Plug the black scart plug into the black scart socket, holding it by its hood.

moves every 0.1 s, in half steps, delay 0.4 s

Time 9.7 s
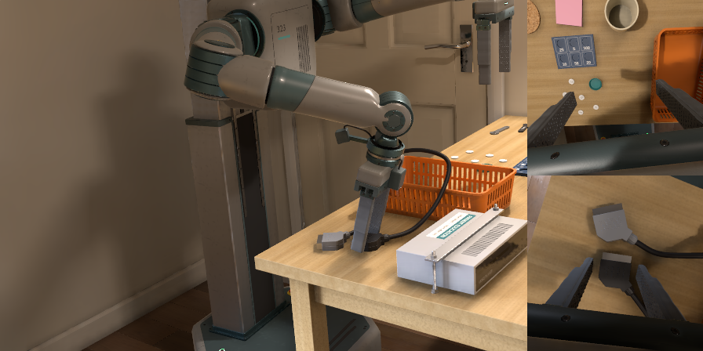C517 R536647591477597512548500587070e472555598 L623587667500600500444500417128e626537750

R498498504500500500490
R498498502500500500490
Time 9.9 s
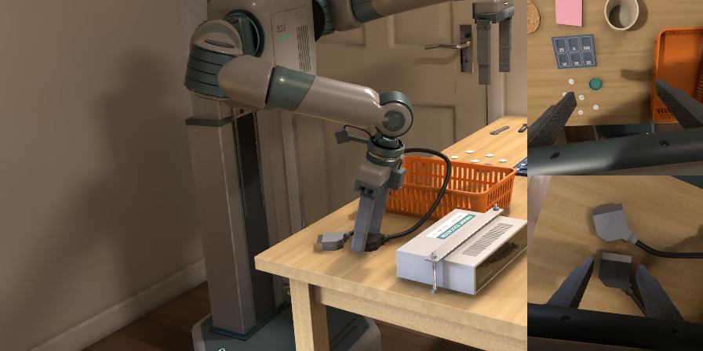C517 R537647591477597512548500587047e472555598 L623587667500600500444500417128e626537750

hold
hold
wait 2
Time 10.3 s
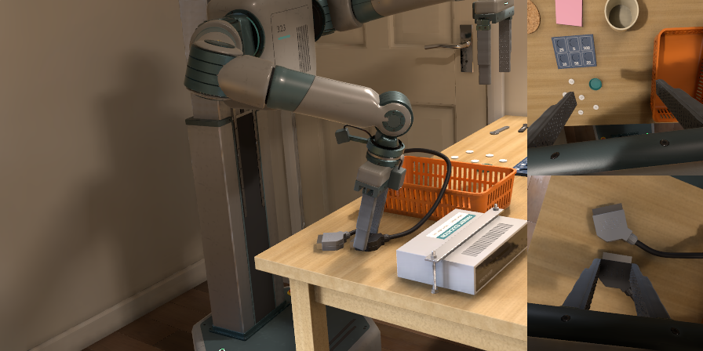C517 R536647591477597513548500587046e472555598 L623587667500600500444500417128e626537750

R500490502
R500478502
R500456504
R500440504500496500500
R504438502500482500500
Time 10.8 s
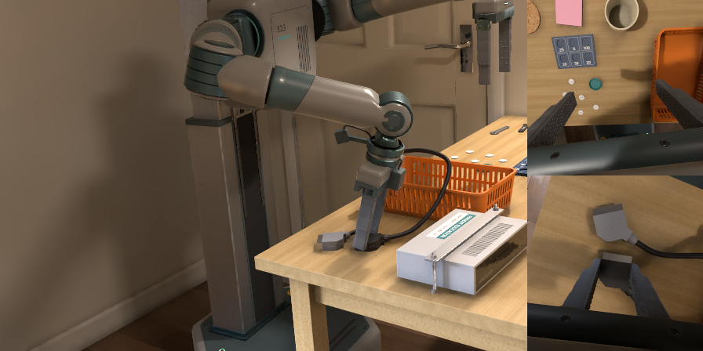C517 R536647591477597513548500587046e472555598 L623587667500600500444500417128e626537750

R504446500500468500500
R508464498500456500500e520482501
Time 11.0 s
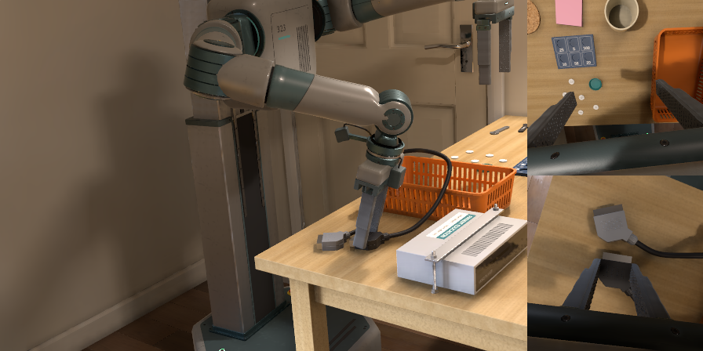C517 R536644591477597513548500587046e471554598 L623587667500600500444500417128e626537750

R506480496500450500500e520486501
R506490496500448500500
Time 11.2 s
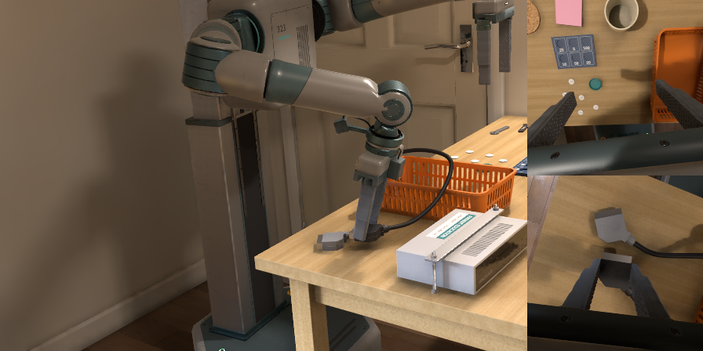C517 R536640591477597512547500588046e471553598 L623587667500600500444500417128e626537750

R506494496500448500500
R508496498500448500500
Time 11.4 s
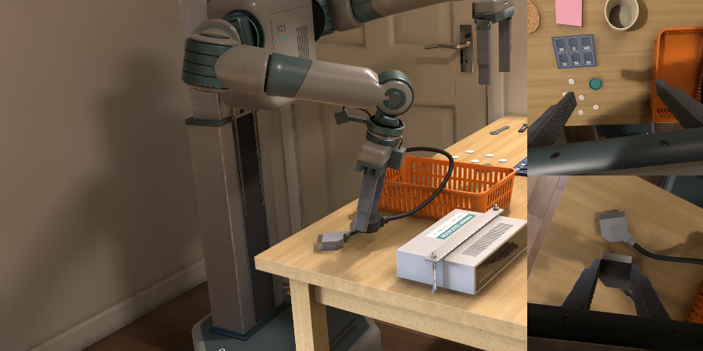C517 R537636591476597509536500593046e471551599 L623587667500600500444500417128e626537750

R508496498500448500500
R508498498500448500500
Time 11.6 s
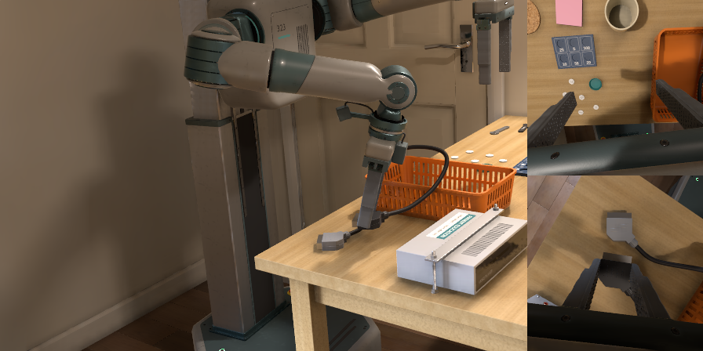C517 R537635590475597507525500597046e472550599 L623587667500600500444500417128e626536750

R508498496500450500500
R506498496500450500500
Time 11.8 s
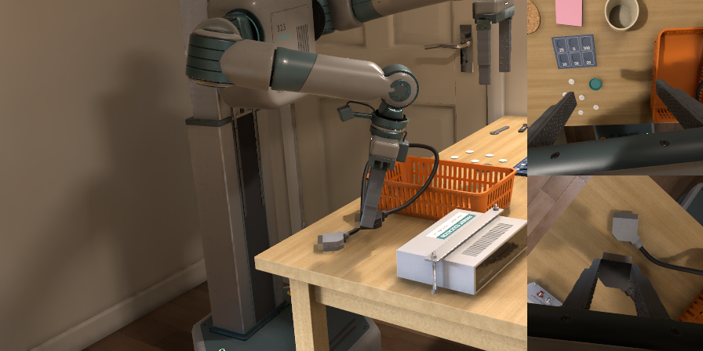C517 R538635590474597503511500599046e473549599 L623587667500600500444500417128e626537750

R506496498500448500500
R506496498500448500500
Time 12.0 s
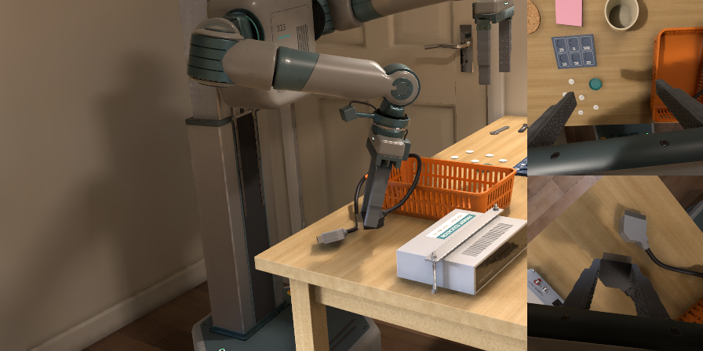C517 R539635590474597499496500600046e473549599 L623587667500600500444500417128e626537750

R508496498500448500500e504496500
R508498496500448500500e504496500
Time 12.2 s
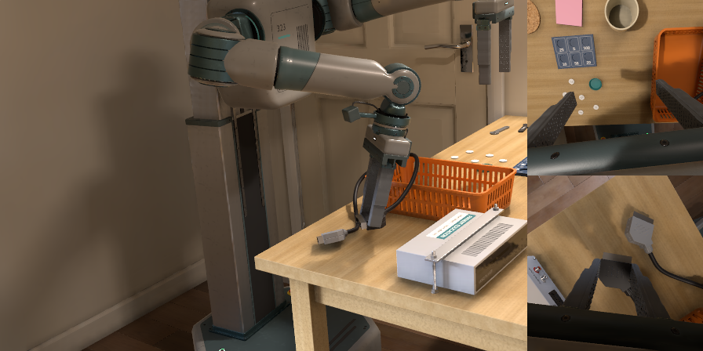C517 R540635589475597495479500598046e474549599 L623587667500600500444500417128e626537750

R508498496500448500500e500496500
R506498496500448500500e498498500
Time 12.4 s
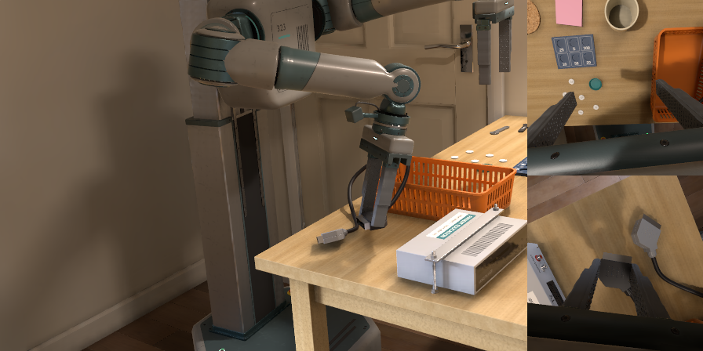C517 R540635589476597491465500594046e473549599 L623587667500600500444500417128e626537750

R506496498500448500500
R506496498500448500500
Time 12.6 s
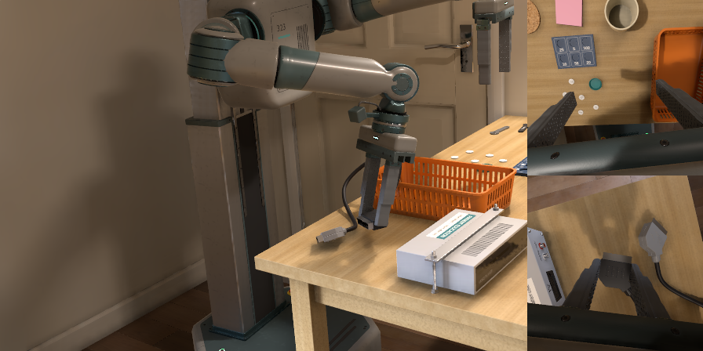C517 R541635588477597488455500589046e473549599 L623587667500600500444500417128e626536750

R506496498500448500500
R506498496500448500500
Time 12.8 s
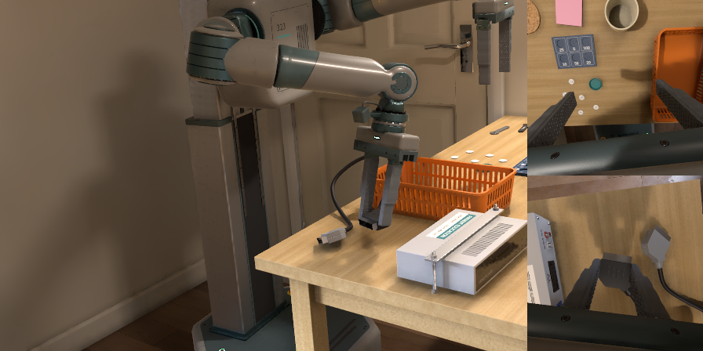C517 R542635588479597484439500579046e473548599 L623587667500600500444500417128e626536750

R506498496500448500500
R506496496500448500500
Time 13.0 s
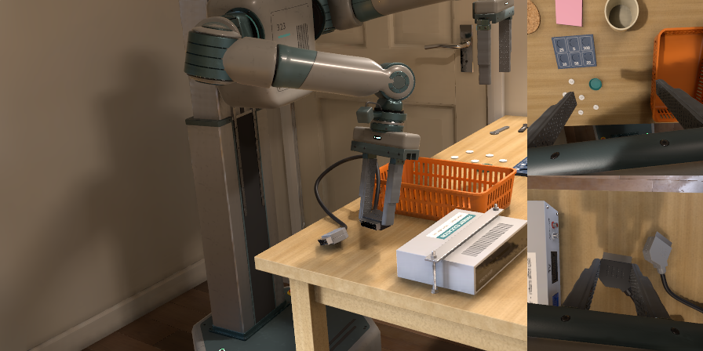C517 R542635587482597481428500570046e472548599 L623587667500600500444500417128e626536750

R508496498500448500500
R508496498500450500500
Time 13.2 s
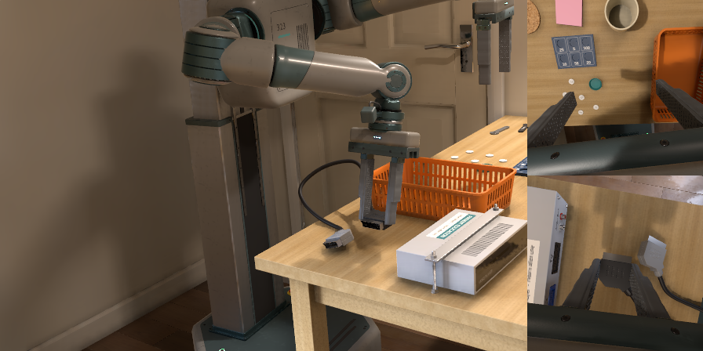C517 R543635587484597480421500561046e471548599 L623587667500600500444500417128e626536750

R506496498500450500500e484494501
R506496498500448500500
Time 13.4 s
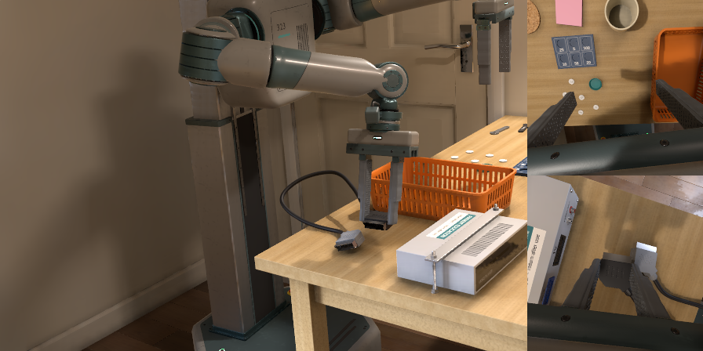C517 R543635586488597477411500546046e469548599 L623587667500600500444500417128e626536750

R506496496500448500500
R508496496500448500500
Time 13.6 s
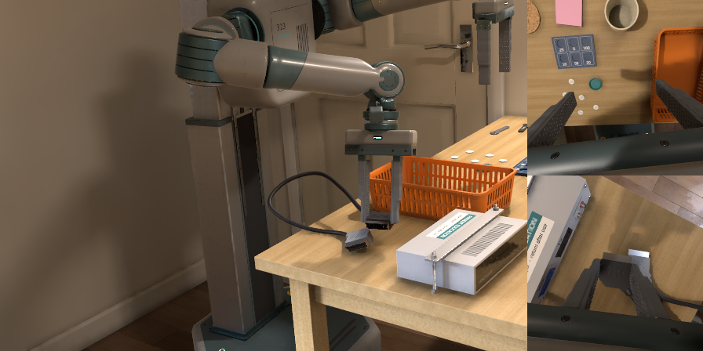C517 R544635586491597475405500533046e467549599 L623587667500600500444500417128e626536750

R508498496500448500500
R508498496500448500500
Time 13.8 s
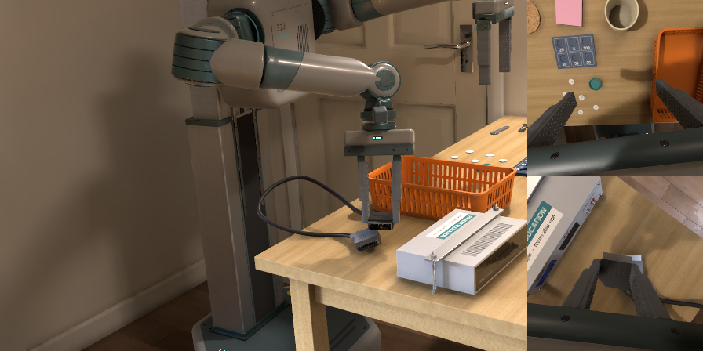C517 R544635586494597475403500522046e466548599 L623587667500600500444500417128e626536750

R508498498500448500500
R506496498500448500500
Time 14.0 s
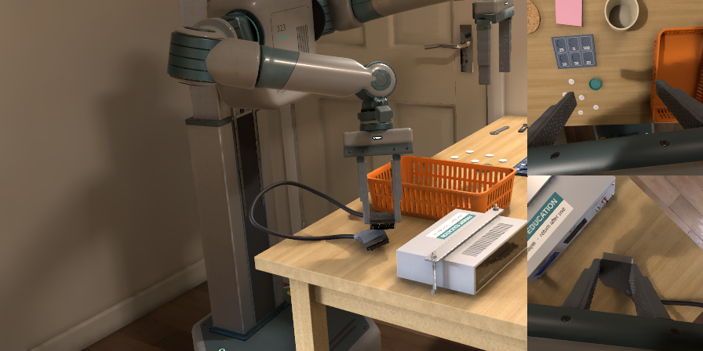C517 R545635585499597474400500504046e463548599 L623587667500600500444500417128e626537750

R506496498500448500500
R506496498500448500500
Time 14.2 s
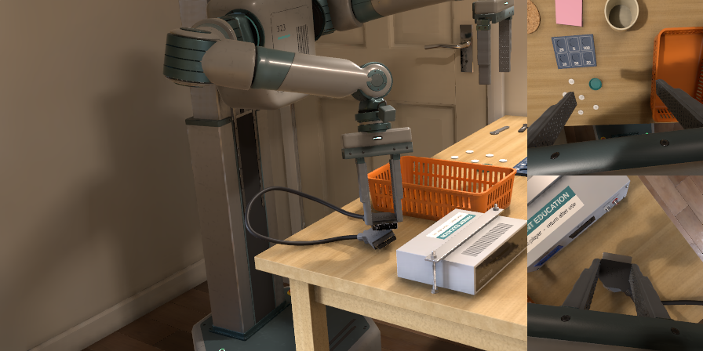C517 R546635585502597474400500493046e462548599 L623587667500600500444500417128e626537750

R506496496500450500500
R506496496500450500500e488498501
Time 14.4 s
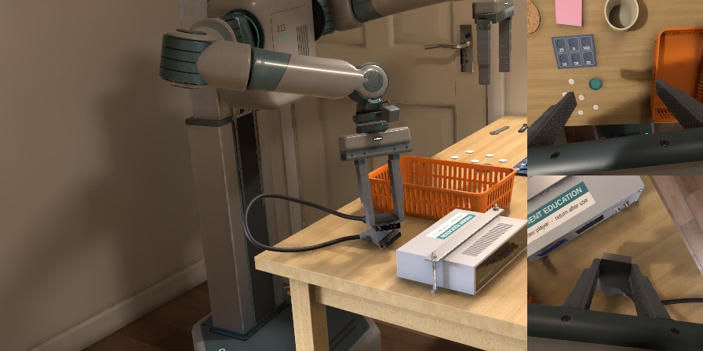C517 R546635584506597475403500475047e459549599 L623587667500600500444500417128e626537750

R506496496500450500500
R508496496498450500500
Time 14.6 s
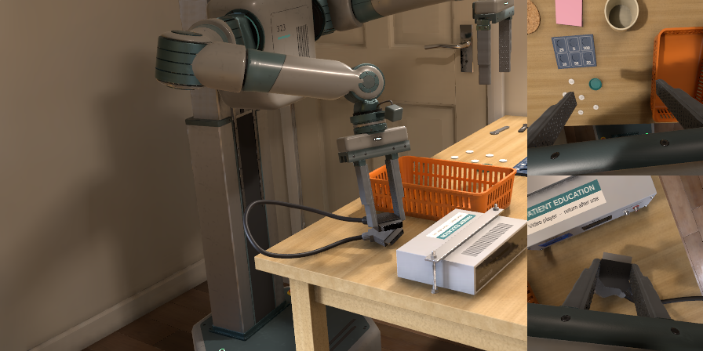C517 R547635584510597476408500461047e457549599 L623587667500600500444500417128e626537750

R506498498498454500500
R504498500500464500500
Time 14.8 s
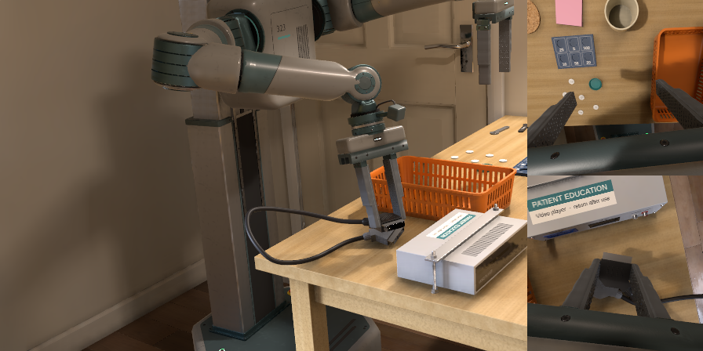C517 R547635583513597478413500451047e456549599 L623587667500600500444500417128e626537750

R502498500500474500500
hold
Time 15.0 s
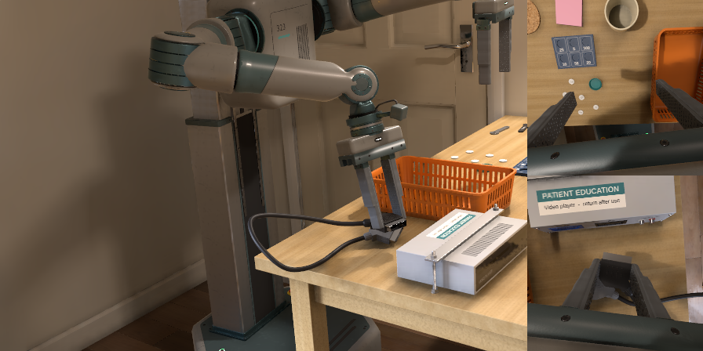C517 R548635583516597480422500437047e454549599 L623587667500600500444500417128e626536750

R500496502
hold
